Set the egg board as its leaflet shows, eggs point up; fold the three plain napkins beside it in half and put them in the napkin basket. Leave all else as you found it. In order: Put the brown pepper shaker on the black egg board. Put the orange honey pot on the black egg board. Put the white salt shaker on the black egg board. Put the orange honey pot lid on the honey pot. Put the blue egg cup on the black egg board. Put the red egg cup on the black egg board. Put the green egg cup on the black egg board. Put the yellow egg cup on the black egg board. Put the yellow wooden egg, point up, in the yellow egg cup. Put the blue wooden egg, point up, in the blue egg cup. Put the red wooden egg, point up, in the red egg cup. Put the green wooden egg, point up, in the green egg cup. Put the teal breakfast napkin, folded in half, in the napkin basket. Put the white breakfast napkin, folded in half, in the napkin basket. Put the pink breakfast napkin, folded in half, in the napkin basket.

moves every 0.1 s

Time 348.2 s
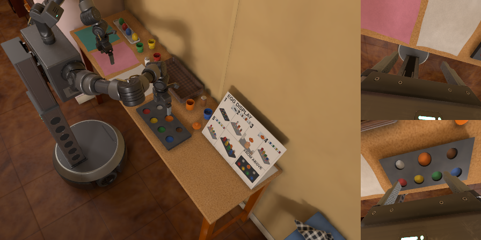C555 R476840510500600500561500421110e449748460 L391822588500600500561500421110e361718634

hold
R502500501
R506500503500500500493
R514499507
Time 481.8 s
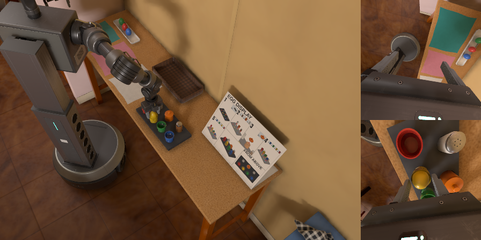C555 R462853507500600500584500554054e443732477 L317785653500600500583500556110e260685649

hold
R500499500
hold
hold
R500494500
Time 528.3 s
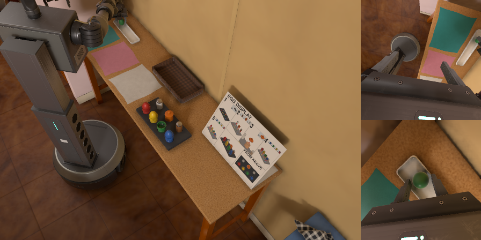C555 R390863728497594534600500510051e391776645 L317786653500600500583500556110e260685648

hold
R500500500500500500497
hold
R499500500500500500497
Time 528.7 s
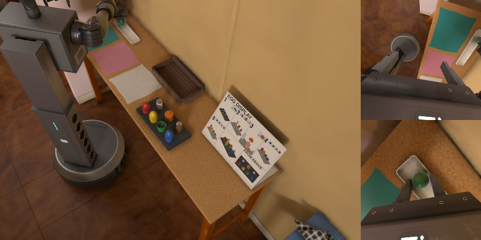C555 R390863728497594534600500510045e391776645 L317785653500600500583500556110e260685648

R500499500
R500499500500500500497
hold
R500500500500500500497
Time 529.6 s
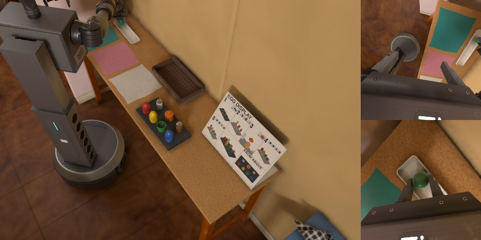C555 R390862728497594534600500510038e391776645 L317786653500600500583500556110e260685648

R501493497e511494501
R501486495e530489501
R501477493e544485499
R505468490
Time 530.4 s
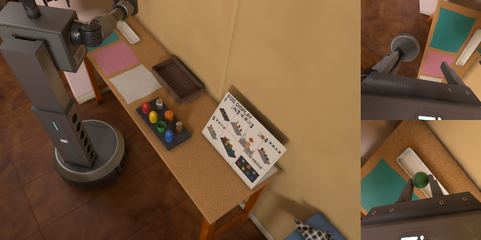C555 R397845714497594535600499510038e425767640 L316786653500600500583500556110e261685649

R527497454
R528499452
R527499453e546498468
R527499453
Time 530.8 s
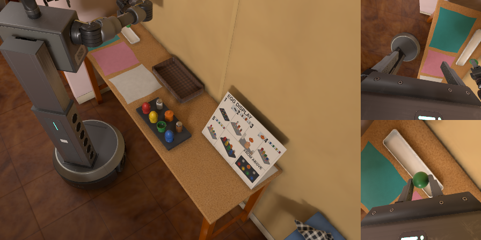C555 R409844695497594535600499510038e447767628 L317786653500600500583500556110e261685649

R526499453
R526499453
R527500453
R528500453
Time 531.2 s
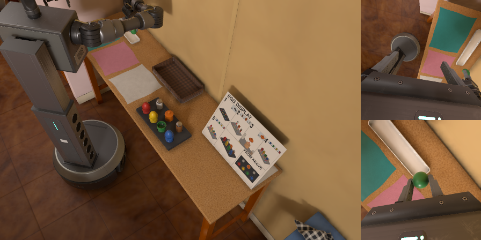C555 R420843676497594535600500510038e463766612 L317786653500600500583500556110e260685649

R527499454
R526498454
R526498454e525492454
R527498454e523491451
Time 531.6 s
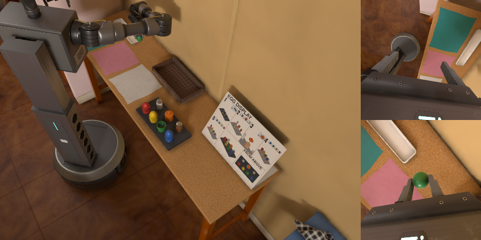C555 R432842656497594534600500510038e475764593 L317785653500600500583500556110e260685649

R527498455e519492450
R527498454e517490447
R526498455
R525498455
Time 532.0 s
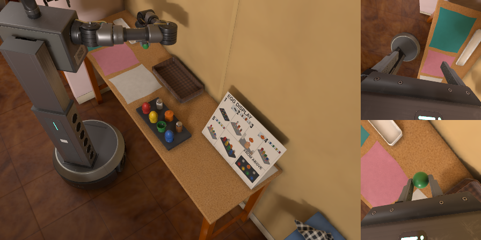C555 R444841637497594534600500510038e483760570 L317786653500600500583500556110e261685649

R524497454500501500500
R521497453500502500500
R519498450500502500500
R517498450500502500500
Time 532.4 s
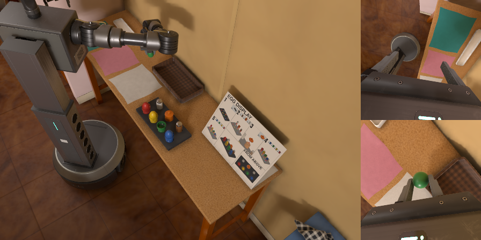C555 R453840616498594534600500507038e484754546 L317786653500600500583500556110e261685649

R516498450500503500500
R516498451500503500500
R515498453500503500500e484482448
R509498470e488490467
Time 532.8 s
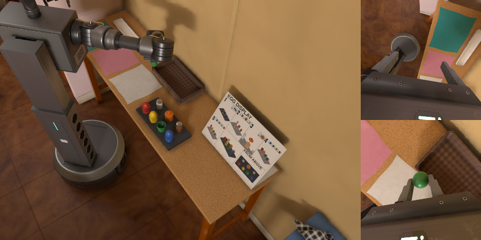C555 R459839596499594535600500503038e479745522 L317785653500600500583500556110e261685649

hold
hold
hold
hold
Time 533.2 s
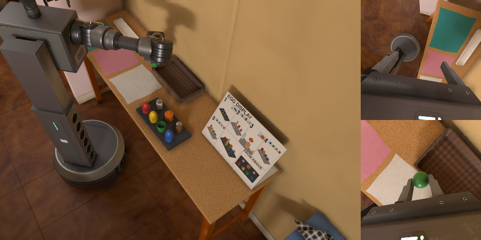C555 R460839596499594534600500503038e478744520 L317786653500600500583500557110e260685648

R500500499
R504499487
R511498468500502500500
R515498454500503500500
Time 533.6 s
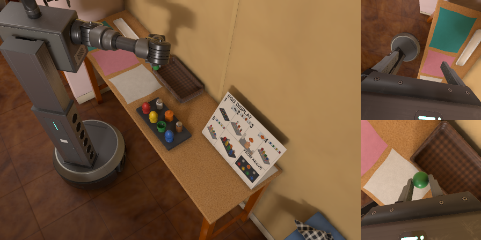C555 R463839587500594534600500501038e475741514 L317786653500600500583500556110e261685648

R516498449500503500500
R516497449500502500500e470483458
R516497450500502500500e468487460
R514498451500503500500e468488465
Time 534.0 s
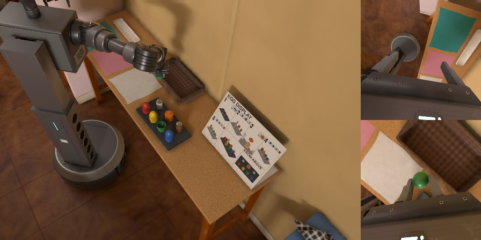C555 R469838568501594535600500498038e463734495 L317785653500600500583500556110e261685649

R512499450e469488470
R508499449e468489471
R505499447500501500500
R503500448
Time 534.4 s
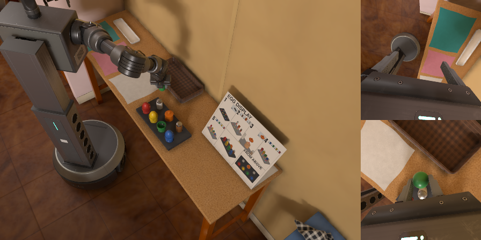C555 R473837543502594535600500496038e449729483 L317785653500600500583500556110e261685649

R502500447
R501500448e481481493
R501500448e490475502
R502500448e492481502
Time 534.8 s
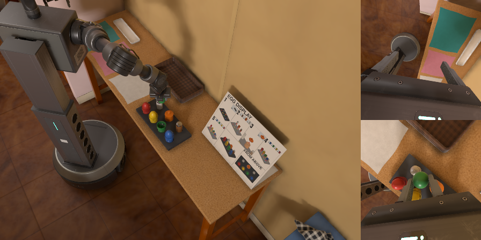C555 R474837521501594535600500496038e440722479 L317785653500600500583500556110e261685649

R502500447e494486502
R501500448e495493500
R501500452e493499496
R500504460e493506493
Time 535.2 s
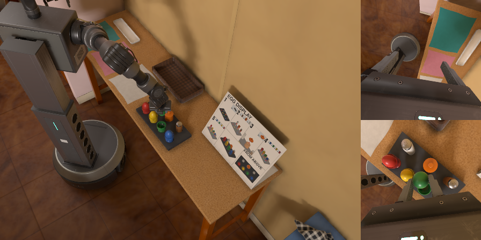C555 R475838499502594535600500496038e437718478 L317785653500600500583500556110e261685649

R499510469499500500500e496511493
R498515480
R498518488
R498516493
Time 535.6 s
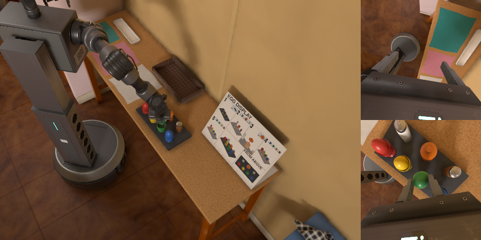C555 R474843492501594534600500496038e436724475 L317785653500600500583500556110e261685649

R499510496
R499505497
hold
hold
hold
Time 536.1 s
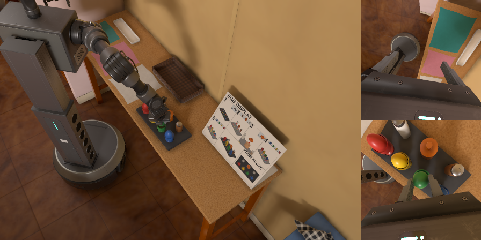C555 R474846490501594534600500496038e436726475 L317786653500600500583500556110e261685649

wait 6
R500500501
R500501501
R500503501
R500504500
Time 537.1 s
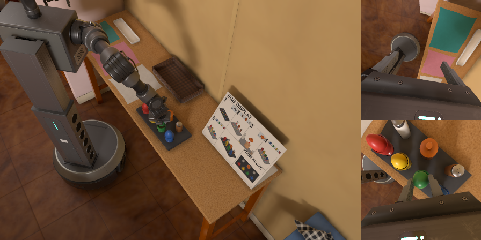C555 R474847491501594534600500496038e437727475 L317785653500600500583500556110e261685649

R500505500
R499505500
R499505501
R500505501
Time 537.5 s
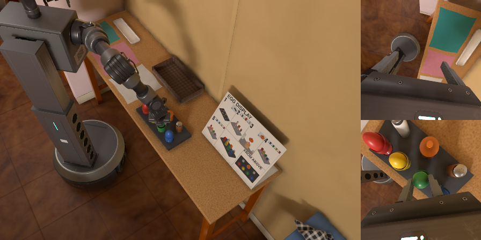C555 R474849491501594534600500496038e437729474 L317785653500600500583500556110e261685649

R500505500
R500505499
R500504500
R500504500
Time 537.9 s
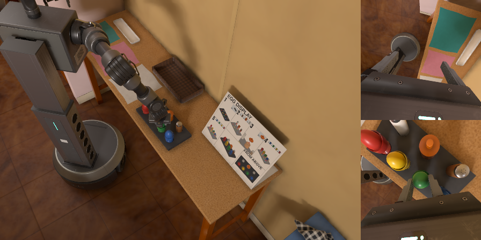C555 R474851491501594534600500496038e438731474 L317785653500600500583500556110e261685649

R499504500
R499503500
R500502500
R500502500
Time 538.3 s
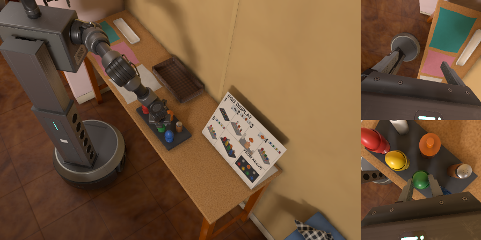C555 R474853491501594534600500496038e438732474 L317785653500600500583500556110e261685649

R500502500
R500502500
R500502500
R500500500
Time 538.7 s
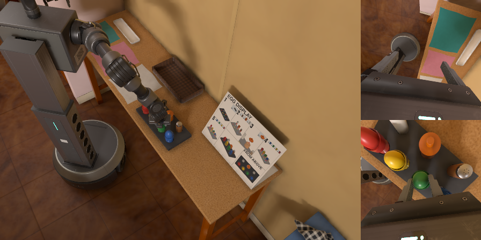C555 R474853491501594534600500496038e438733474 L316786653500600500583500556110e261685649

hold
hold
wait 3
R500500500500500500505
hold
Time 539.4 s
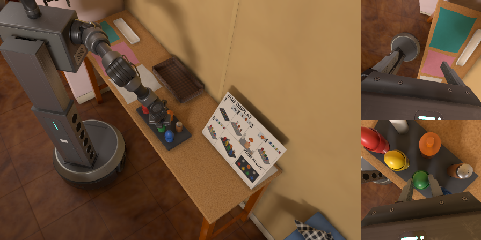C555 R474853491501594534600500496038e438733474 L317786653500600500583500556110e261685649

hold
hold
R500500500500500500506
hold
